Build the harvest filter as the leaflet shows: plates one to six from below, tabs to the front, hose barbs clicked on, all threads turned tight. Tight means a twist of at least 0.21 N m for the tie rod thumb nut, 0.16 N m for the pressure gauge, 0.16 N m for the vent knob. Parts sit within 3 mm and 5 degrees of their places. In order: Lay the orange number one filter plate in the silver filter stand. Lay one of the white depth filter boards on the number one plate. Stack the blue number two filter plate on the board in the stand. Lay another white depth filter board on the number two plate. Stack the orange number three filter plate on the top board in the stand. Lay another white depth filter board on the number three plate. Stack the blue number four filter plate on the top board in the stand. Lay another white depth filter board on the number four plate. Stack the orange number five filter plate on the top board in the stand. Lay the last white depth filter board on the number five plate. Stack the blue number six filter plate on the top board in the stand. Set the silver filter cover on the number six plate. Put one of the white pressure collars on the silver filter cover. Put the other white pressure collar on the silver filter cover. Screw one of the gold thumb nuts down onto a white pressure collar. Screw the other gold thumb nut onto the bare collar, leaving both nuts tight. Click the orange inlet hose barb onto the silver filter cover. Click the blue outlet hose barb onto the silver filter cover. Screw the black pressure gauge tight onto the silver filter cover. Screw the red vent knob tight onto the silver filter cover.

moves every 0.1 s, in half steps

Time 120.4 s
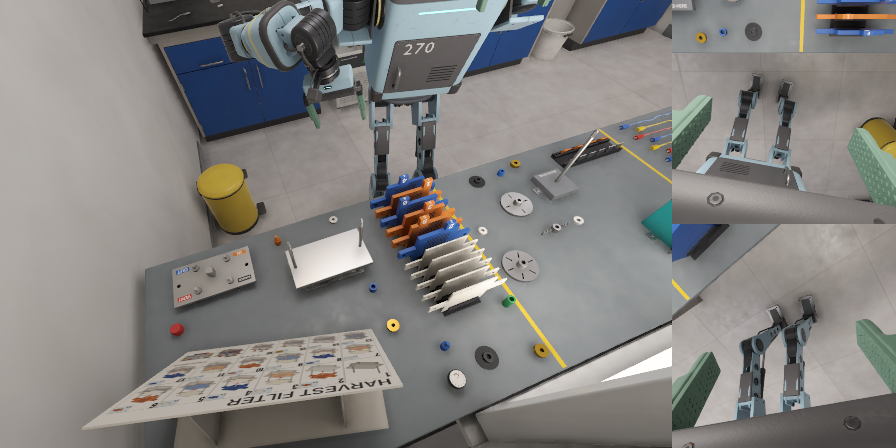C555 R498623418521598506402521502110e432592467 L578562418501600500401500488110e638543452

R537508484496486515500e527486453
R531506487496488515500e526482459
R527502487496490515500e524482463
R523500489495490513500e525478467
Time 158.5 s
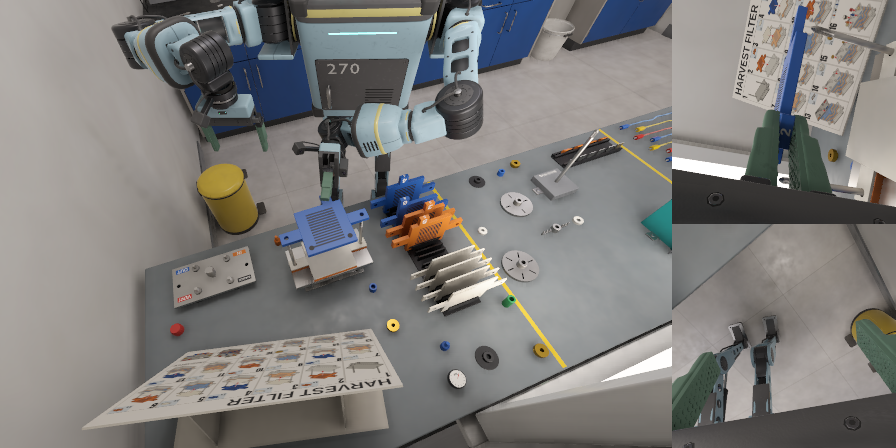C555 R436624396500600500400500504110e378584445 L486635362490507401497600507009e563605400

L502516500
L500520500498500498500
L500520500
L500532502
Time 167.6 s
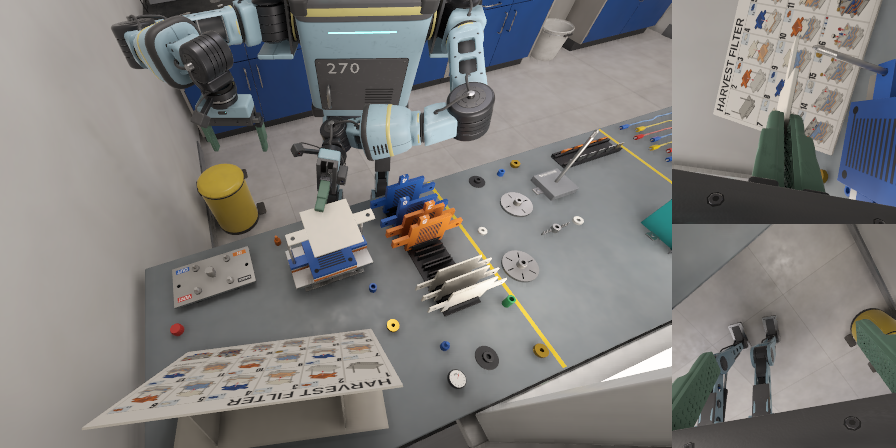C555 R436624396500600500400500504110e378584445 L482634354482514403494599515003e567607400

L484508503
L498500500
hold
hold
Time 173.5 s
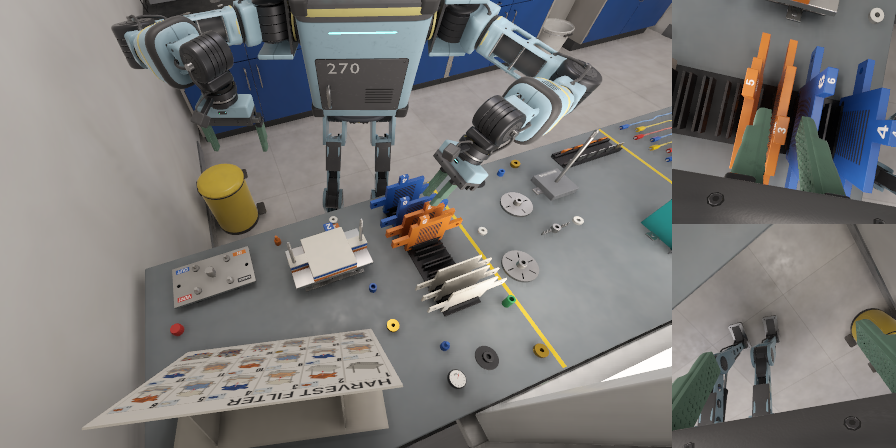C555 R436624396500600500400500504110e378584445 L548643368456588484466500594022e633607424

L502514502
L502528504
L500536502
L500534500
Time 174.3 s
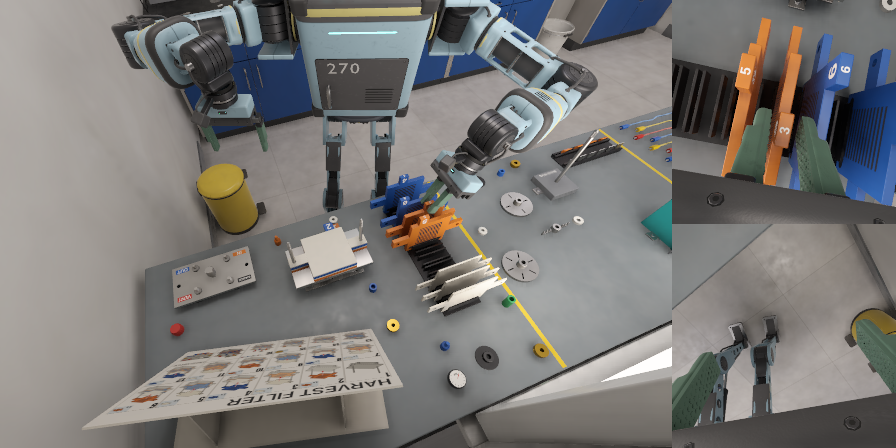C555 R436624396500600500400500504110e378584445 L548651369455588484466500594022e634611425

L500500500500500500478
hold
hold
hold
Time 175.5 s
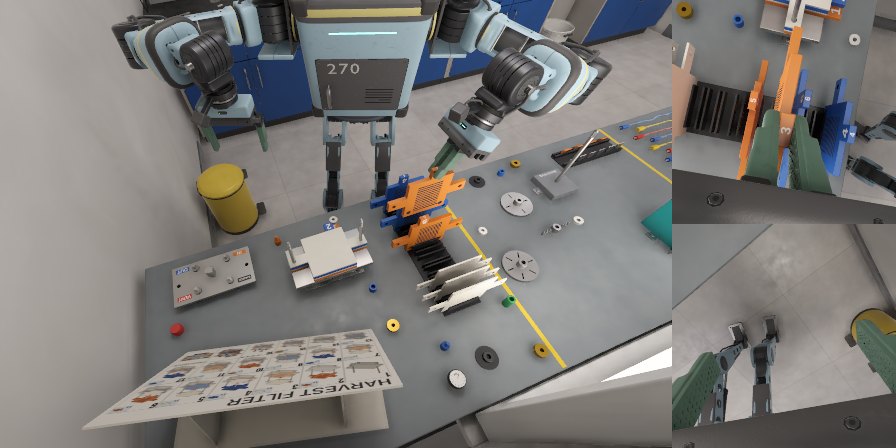C555 R436624396500600500400500504110e378584445 L545620368457588481466504594009e631599419

L462438502474500491500
L458466504468500489500
L458488504465500487500
L458500504465500487500
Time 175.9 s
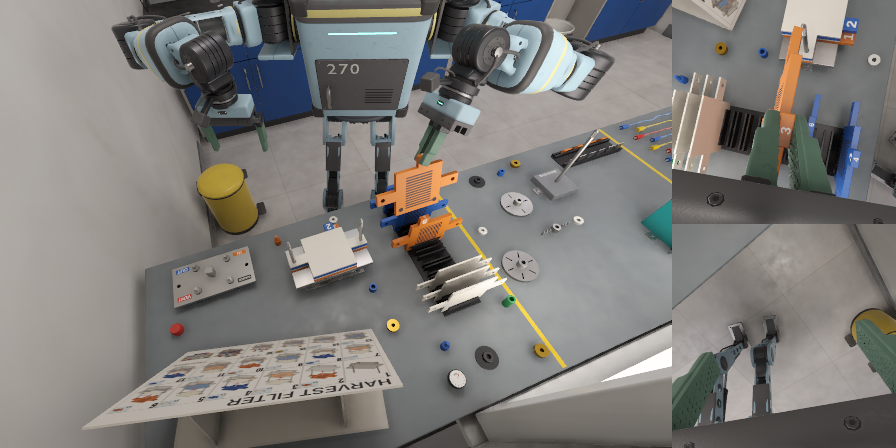C555 R436624396500600500400500504110e378584445 L536613369465584459467530590009e626593415

L458500504465500487500
L460502504465500487500
L460502504465500487500
L460504502467500487500
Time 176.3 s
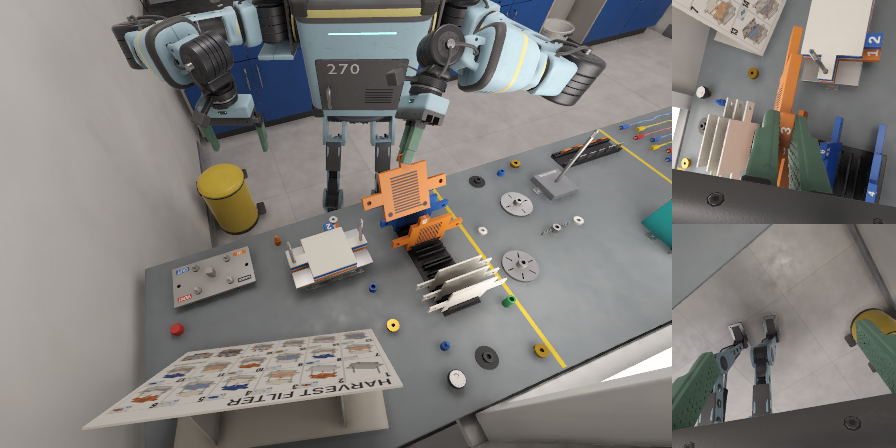C555 R436624396500600500400500504110e378584445 L527614370472573438471556578009e619593410

L458506502467500487500
L458508500465500487500
L458510498465500487500
L454516496465500487500
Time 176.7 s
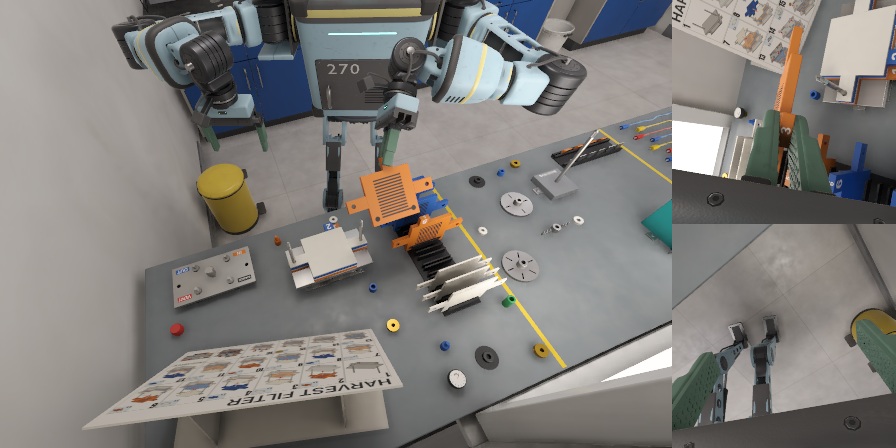C555 R436624396500600500400500504110e378584445 L518616370479557421478576561009e608594405

L448520492465500487500e433508477
L441526489465500485500e425510479
L435530485465500485500e417516482
L427538483465500487500e411524486
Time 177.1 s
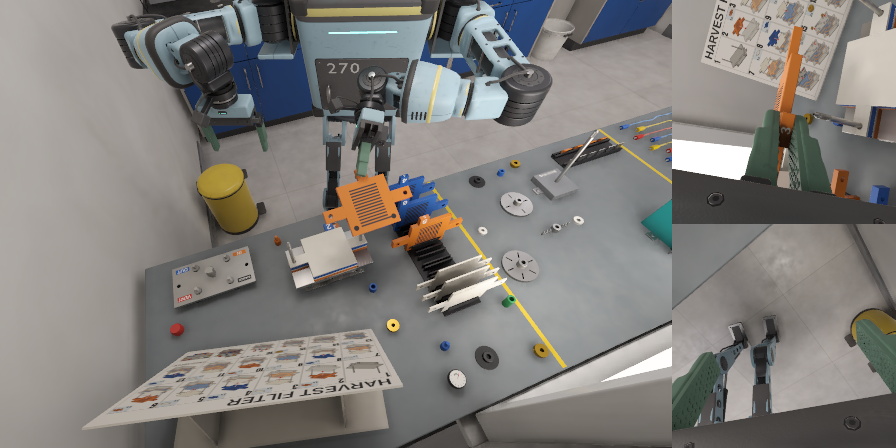C555 R436624396500600500400500504110e378584445 L504623367484536408486591538009e591597400

L423544479465502487500e405528490
L421544477465502487500e406530498
L423546475467500487500e406532504
L435536479474500491500e420526509
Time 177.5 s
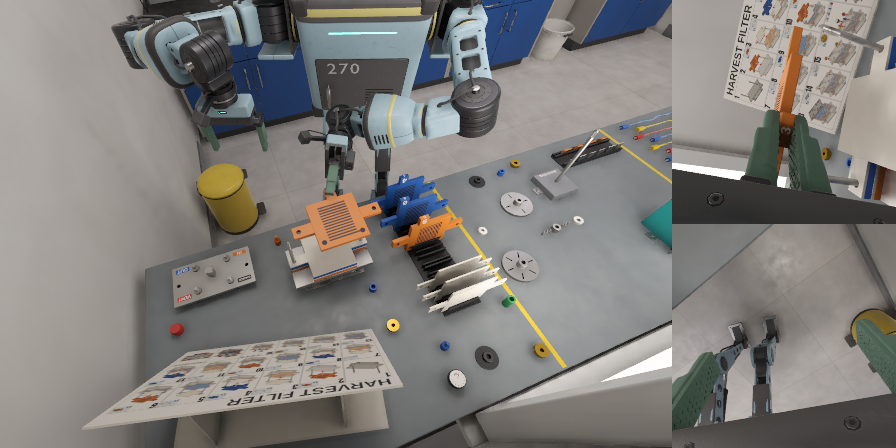C555 R436624396500600500400500504110e378584445 L487632362485513402495599514009e570603399

L451530484482500493500e442522511
L476514491490500496500
L494506496
hold
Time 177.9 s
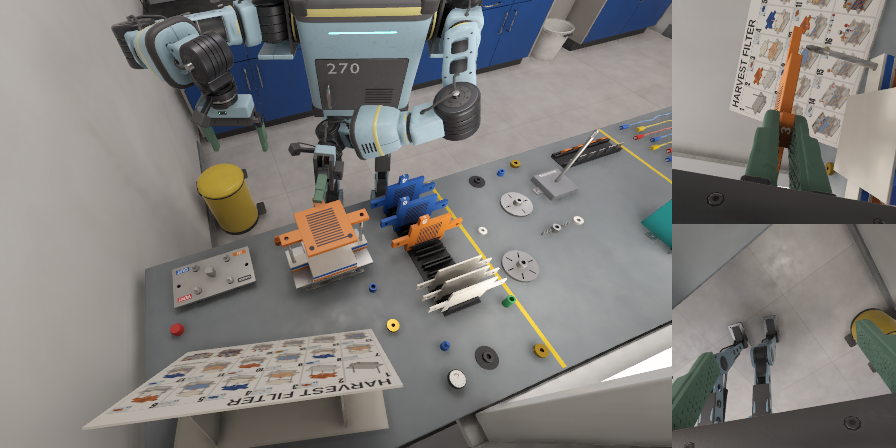C555 R436624396500600500400500504110e378584445 L482635360486507401497600507009e562606401

hold
L500506502498500498500
L500512502
L500518502498500498500
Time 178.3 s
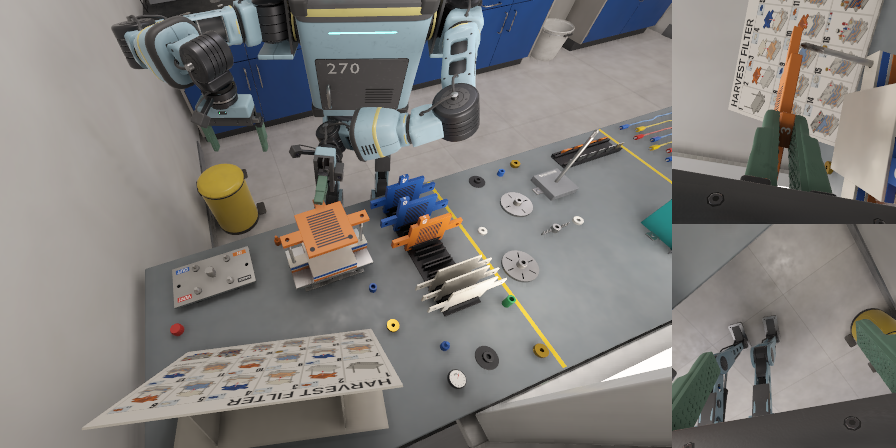C555 R436624396500600500400500504110e378584445 L482637361486506401498600507009e562607401

L500518500
L500526500
L502538500
L502552500
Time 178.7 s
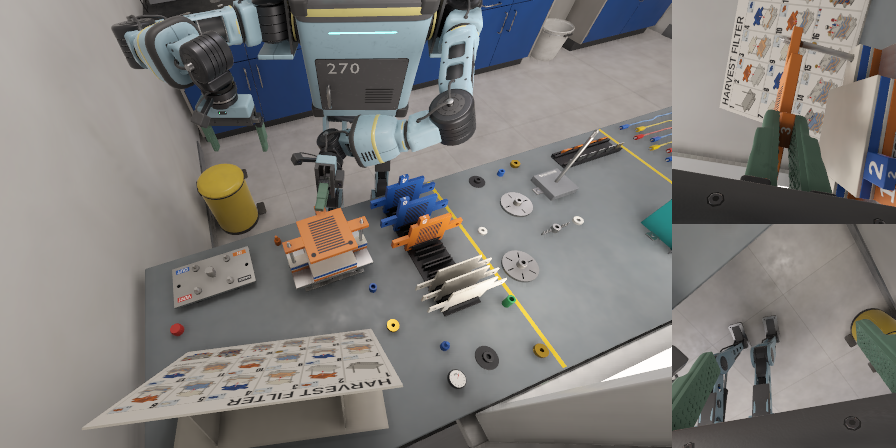C555 R436624396500600500400500504110e378584445 L483644361486506401498600506009e561611402

L500562500e490530510
L500560502e488526511
L500546500
L500532500
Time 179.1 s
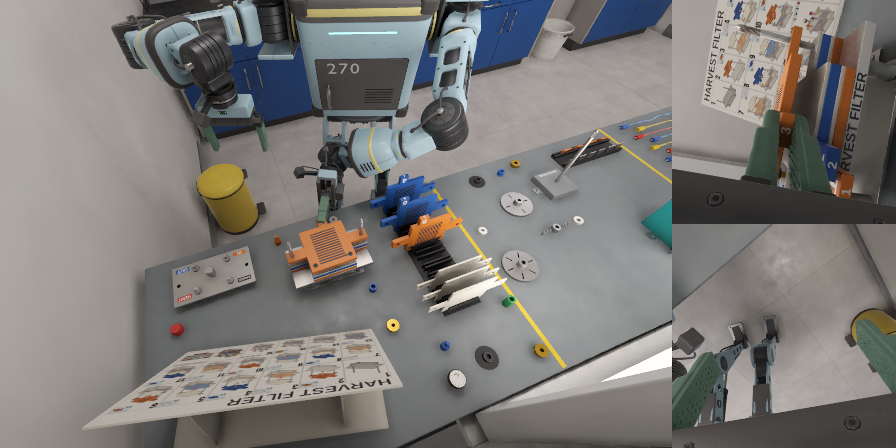C555 R436624396500600500400500504110e378584445 L483656360486506401498600506009e559618405

L502524500
L500512500
hold
hold
hold
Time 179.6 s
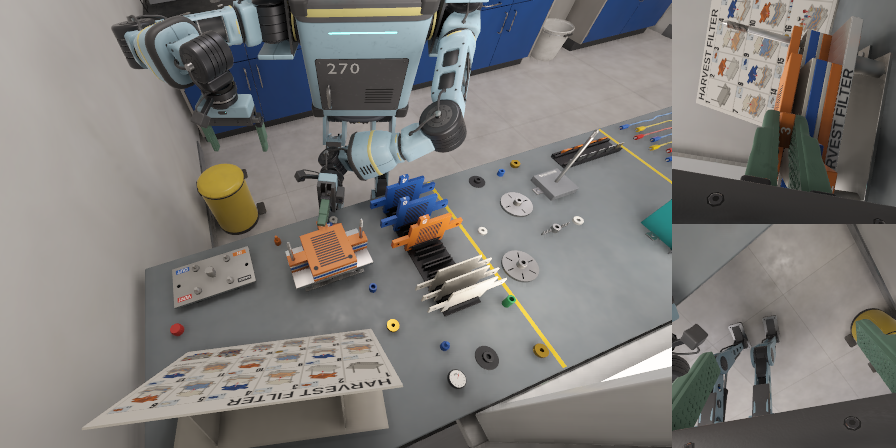C555 R436624396500600500400500504110e378584445 L483658361486506401498600506009e559620405

L500500500500500500510
L502500500500500500506
hold
hold
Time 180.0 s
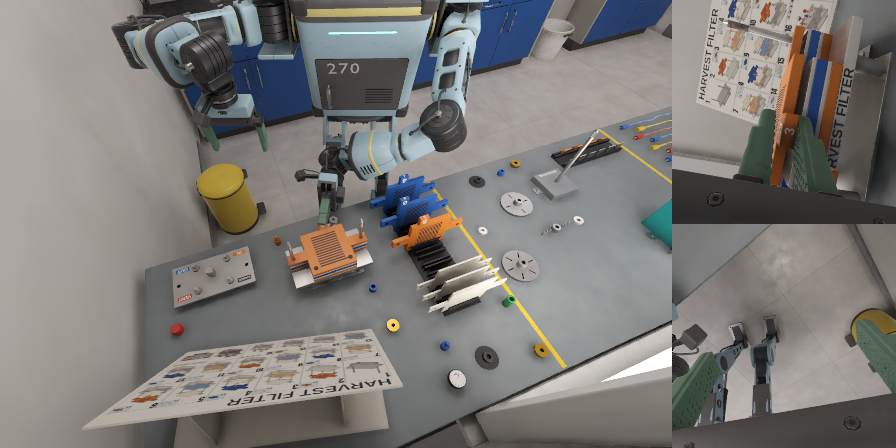C555 R436624396500600500400500504110e378584445 L483658361486506401498600506015e559620405

L496500508
L489500526
L493494534506502502500
L505482528514502505500
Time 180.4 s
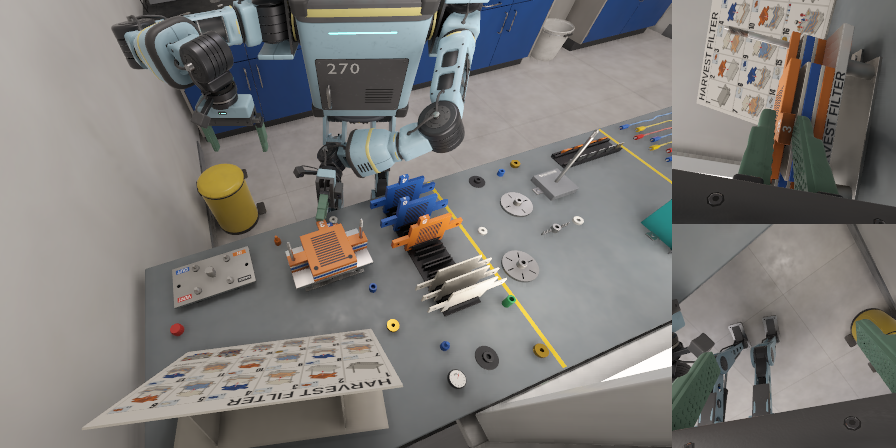C555 R436624396500600500400500504110e378584445 L482658365485508401498600508015e559620406

L522468511520500509500e537472482
L538460496526498511500
L544456490531500513500
L544454488533502513500
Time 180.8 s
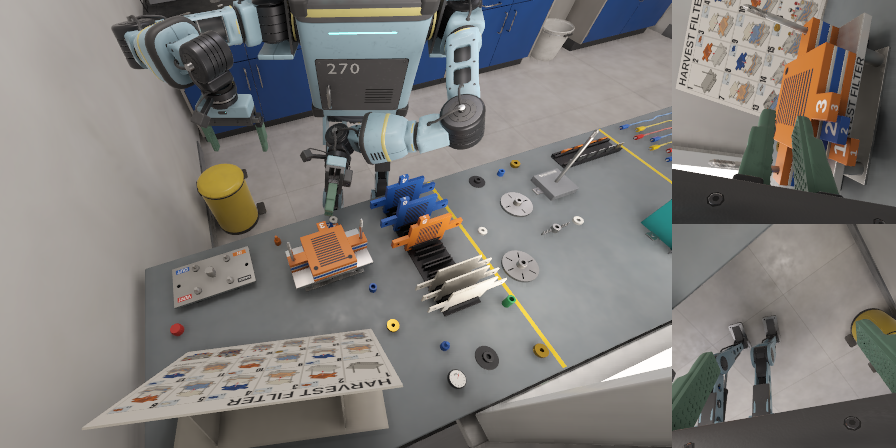C555 R436624396500600500400500504110e378584445 L489650366484526405490596527015e570614402

L546454488533500513500
L546454490533500513500e572460495
L546456488533500513500
L547456486533500513500
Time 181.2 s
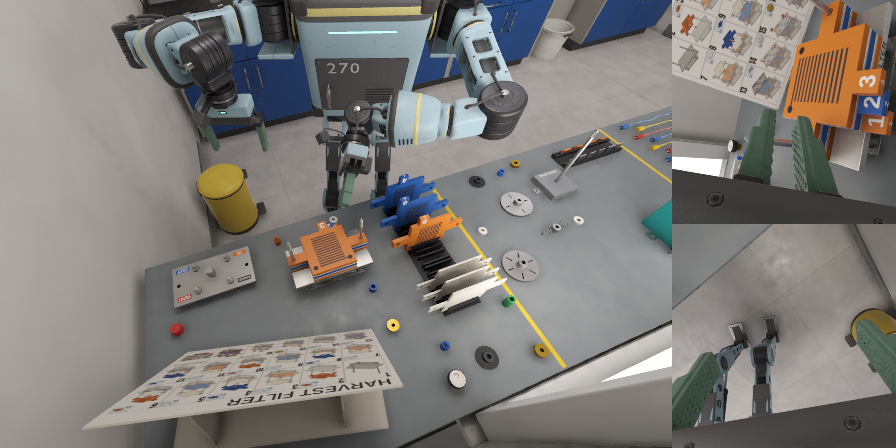C555 R436624396500600500400500504110e378584445 L499640363480547414482584550015e586605400

L551464484533500515500
L555470478533500515500
L561476471533500513500
L567482467533502513500
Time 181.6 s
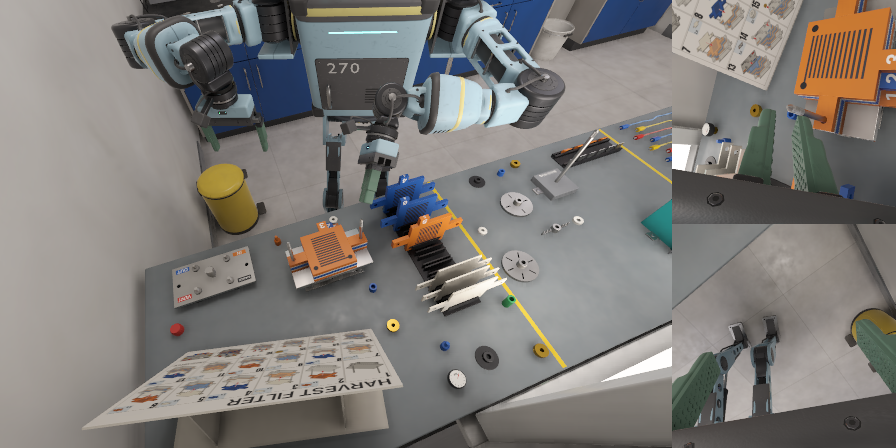C555 R436624396500600500400500504110e378584445 L511633358474565428474567570015e603600403

L570492463533502513500e571480525
L576500457533500513500e563484527
L578504453533500513500e551492526
L580508451533500515500e541496524
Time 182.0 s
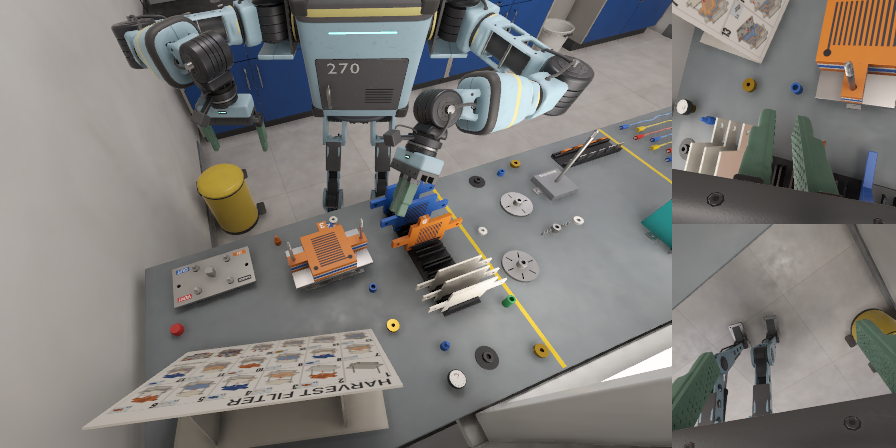C555 R436624396500600500400500504110e378584445 L527632349467577446469545584015e616597409

L582512450535500515500
L580508450533502513500
L580512452533502513500
L580512452533500513500
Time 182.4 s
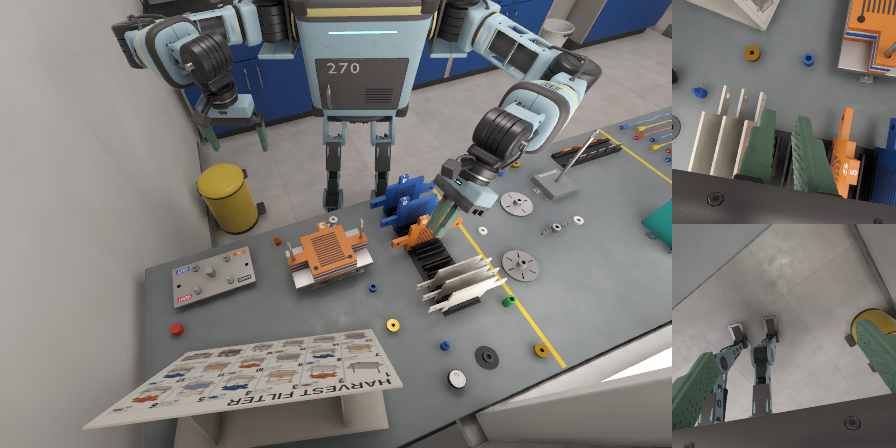C555 R436624396500600500400500504110e378584445 L545634337458585468466519592015e621597412

L570526457528500511500
L553552468522500509500
L533566481514500505500
L514562491
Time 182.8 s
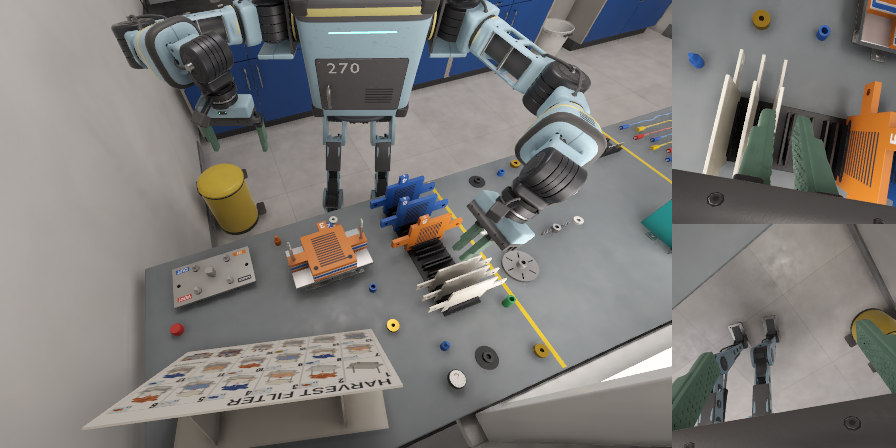C555 R436624396500600500400500504110e378584445 L557644330452586483466500594015e616602410

L504544498
L500520500
hold
hold
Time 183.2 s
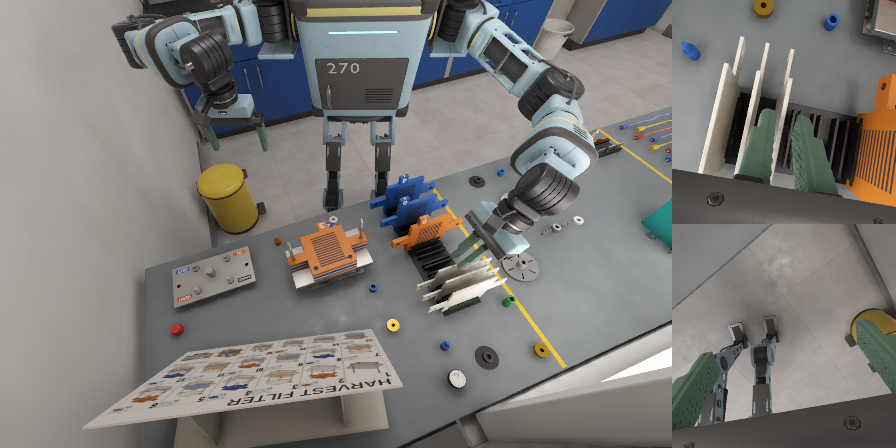C555 R436624396500600500400500504110e378584445 L558649330452586483466500594015e616605410

L500512500
L500526500
L500532498e498508500
L500528498
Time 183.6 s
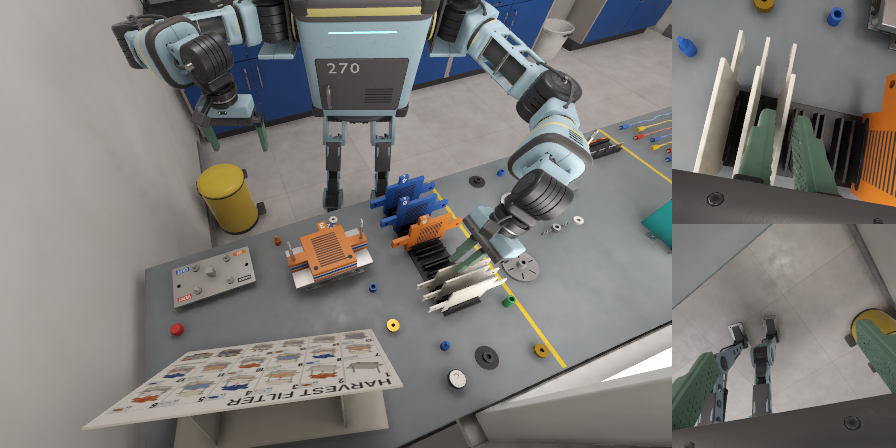C555 R436624396500600500400500504110e378584445 L558654330452586483466500594015e615606410

L500516500
hold
hold
L500502500500500500485
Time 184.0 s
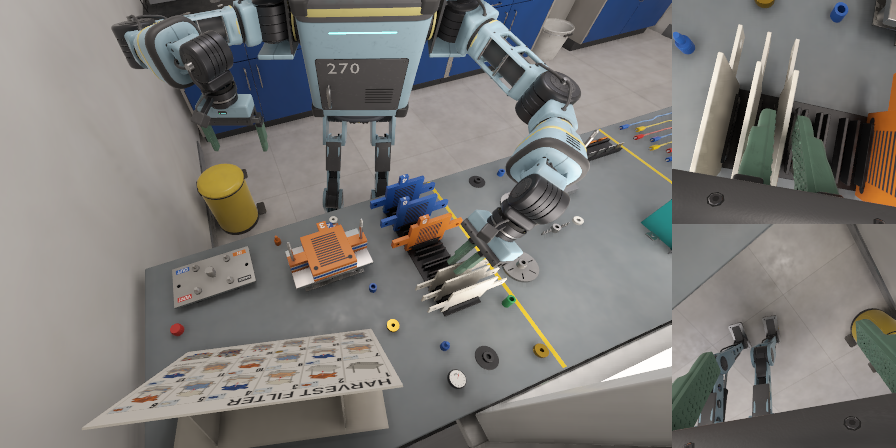C555 R436624396500600500400500504110e378584445 L558656330452586483466500594015e615607410

hold
L500500500
hold
L500494500
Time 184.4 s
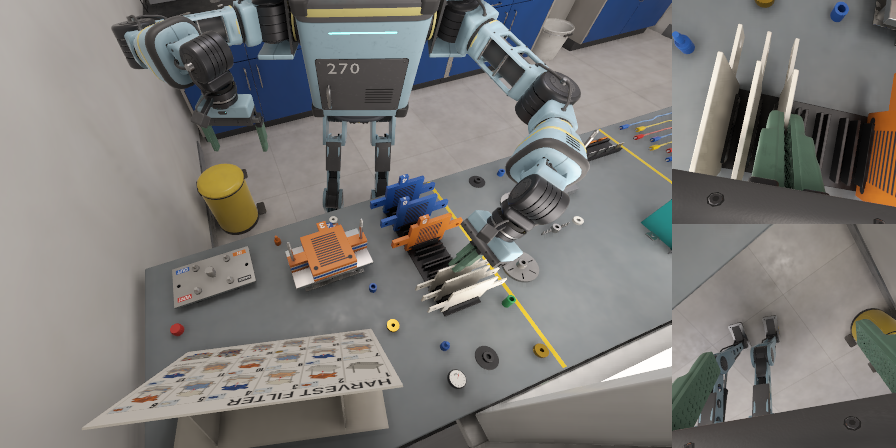C555 R436624396500600500400500504110e378584445 L558656330452586483466500594003e615607410

L500468500
L498438500
L496414498
L494402498
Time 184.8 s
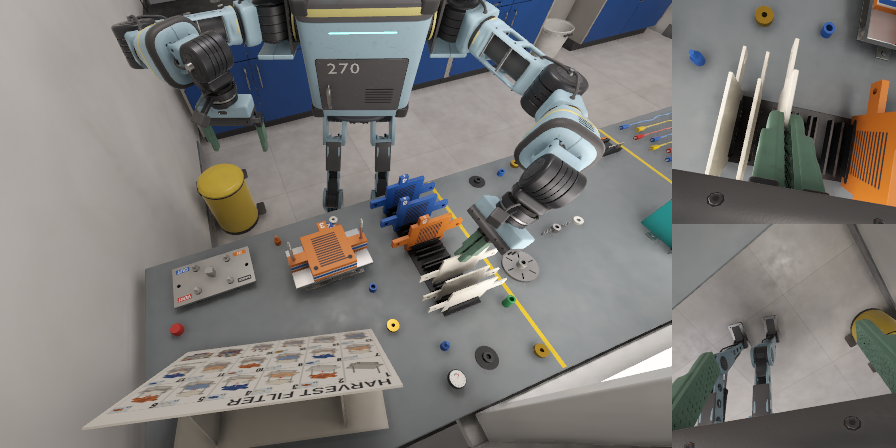C555 R436624396500600500400500504110e378584445 L557641329452586483466500594003e616602409

L488396499e494448490
L482400501496500498500e496446492
L468416507484500495500
L457436518474500491500
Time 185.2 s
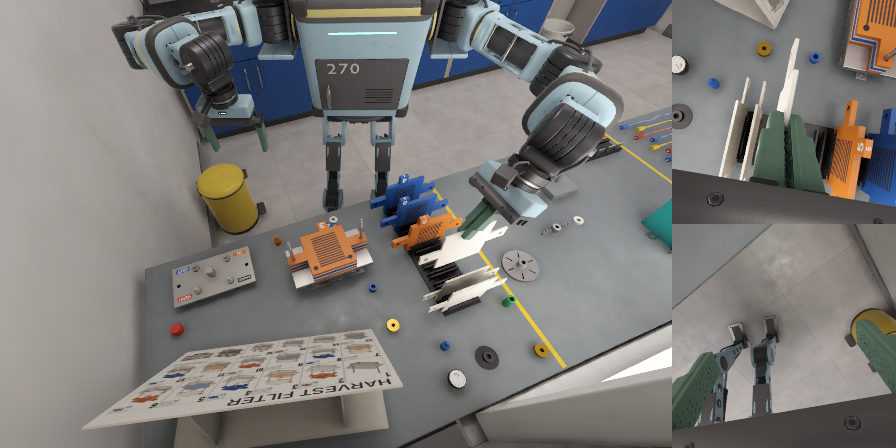C555 R436624396500600500400500504110e378584445 L552621331455586476466509594003e616592408

L453464522469500487500
L451486522467500487500
L449498524465502487500
L451498524465502487500
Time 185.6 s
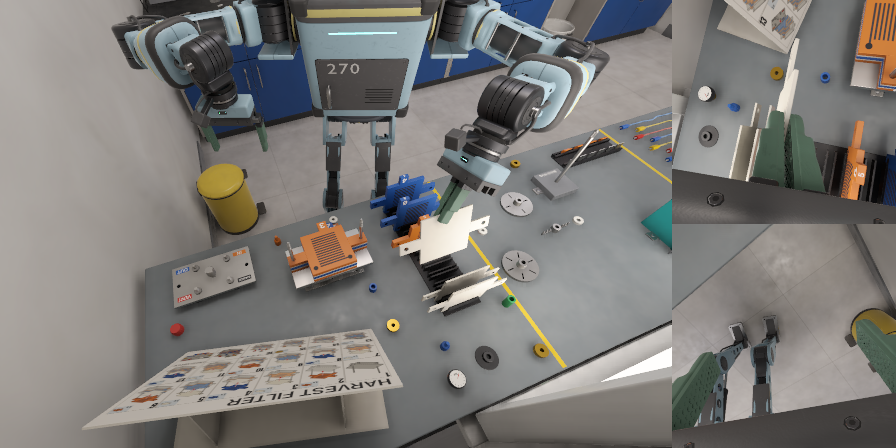C555 R436624396500600500400500504110e378584445 L541618336463581454469536588003e619590410

L451500524465500487500
L451500524465500487500
L451502524467500487500e484498491
L451504522467500487500e477500487
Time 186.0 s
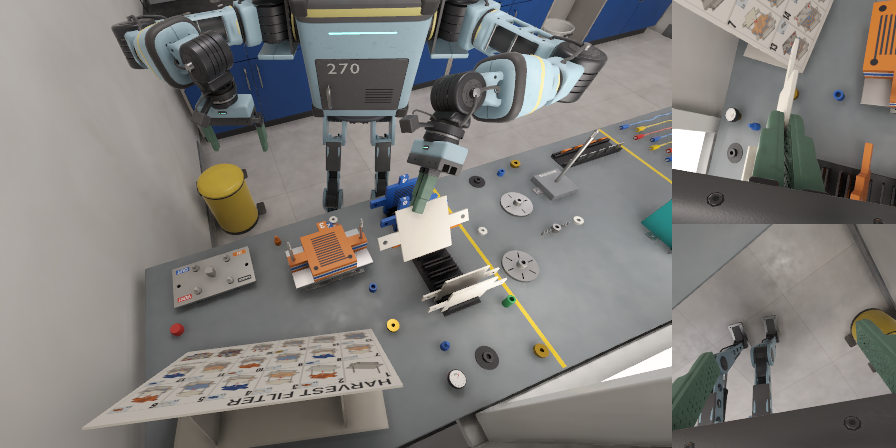C555 R436624396500600500400500504110e378584445 L530618341470569434473560575003e617590409

L449504520465500487500
L447508520465500487500
L441510521465500487500
L433518521465500487500
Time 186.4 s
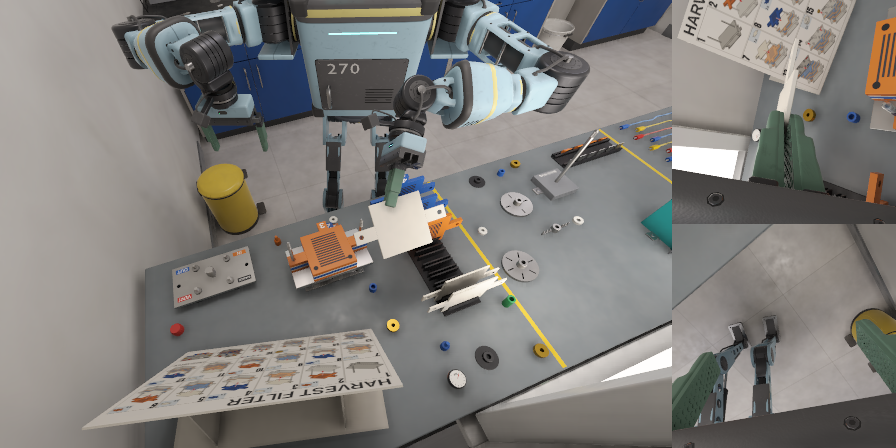C555 R436624396500600500400500504110e378584445 L517620346475552418480580557003e609593405

L425524521465500487500
L419528520465500487500e413528476
L413534518465500487500e401528480
L411538518467500487500e395534487
